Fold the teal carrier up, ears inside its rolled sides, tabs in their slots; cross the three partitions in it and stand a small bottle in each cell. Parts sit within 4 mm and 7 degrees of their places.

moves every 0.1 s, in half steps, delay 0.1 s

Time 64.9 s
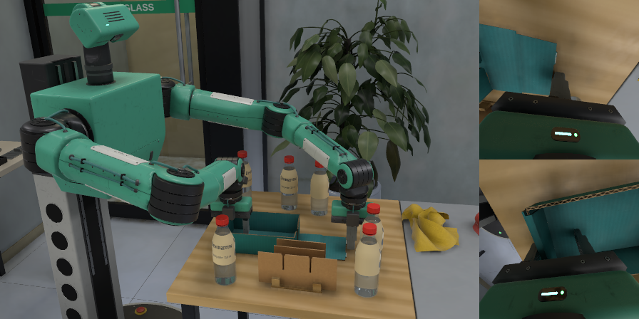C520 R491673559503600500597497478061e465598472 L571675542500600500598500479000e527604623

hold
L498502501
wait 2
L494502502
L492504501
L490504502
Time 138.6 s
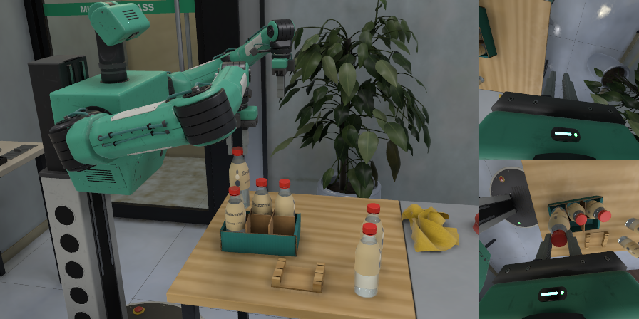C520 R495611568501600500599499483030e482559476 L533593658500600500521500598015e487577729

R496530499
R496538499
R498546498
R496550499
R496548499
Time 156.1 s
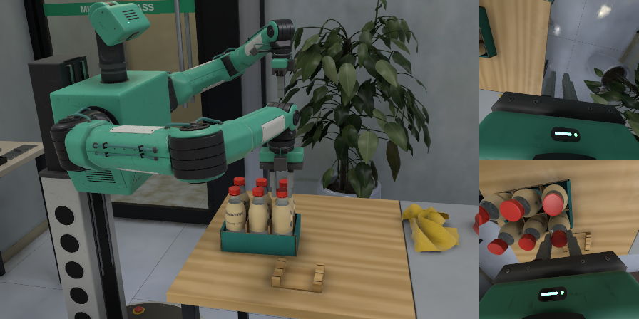C520 R524633546501600500599499483030e478573465 L533593658500600500521500598015e487577729

hold
hold
R498496498
hold
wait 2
R498498498500500500514
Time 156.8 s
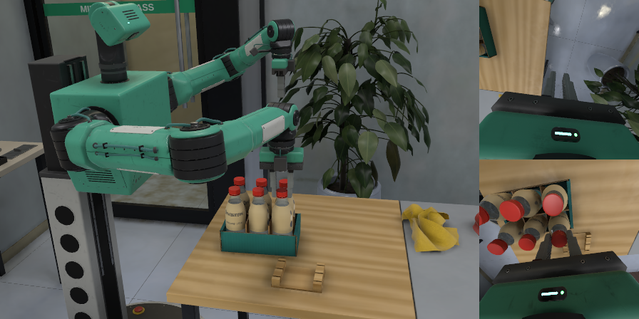C520 R524633546501600500599499483030e478573465 L533593658500600500521500598015e487577729

hold
hold
hold
R498492498
R498472498
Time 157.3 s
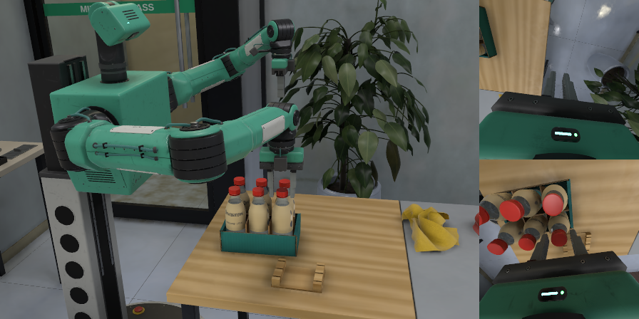C520 R524632546500600500599500483044e478572465 L533593658500600500521500598015e487577729

R487456496
R460452493
R433454488
R416462485
R410468484
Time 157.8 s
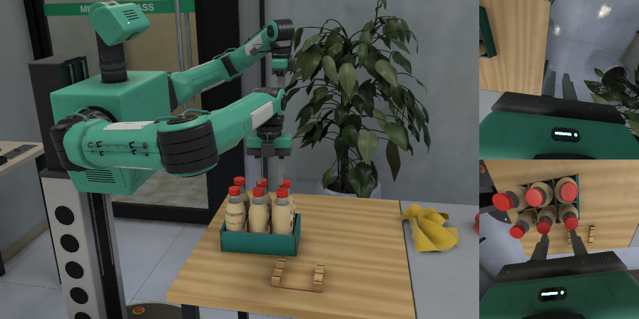C520 R514622544501600500599499483044e474568462 L533593658500600500521500598015e487577729

R410470486e463480468
R419474489e467480474
R435480490
R456486492
R479492496
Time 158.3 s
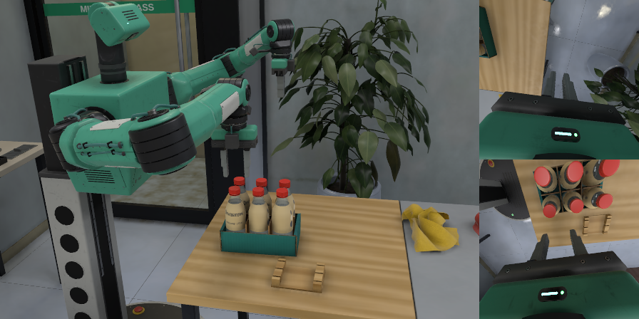C520 R493615541501600499599499483044e464563453 L533593658500600500521500598015e487577729

hold
hold
hold
hold
hold
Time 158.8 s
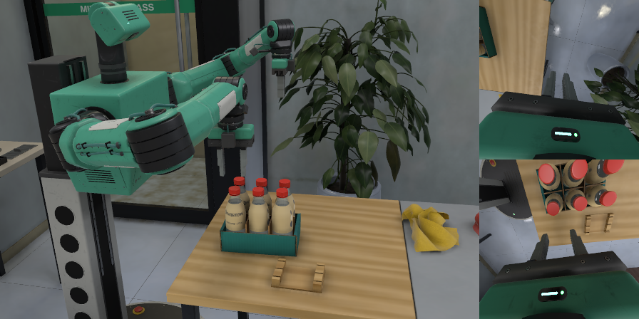C520 R492615541501600499599499483044e463562453 L533593658500600500521500598015e487577729

hold
hold
hold
hold
hold
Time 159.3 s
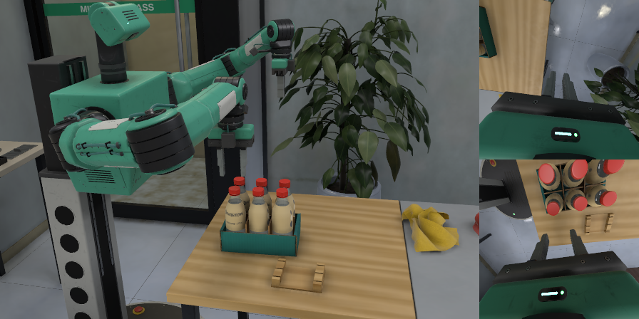C520 R492615541501600499599499483044e463562453 L533593658500600500521500598015e487577729

done
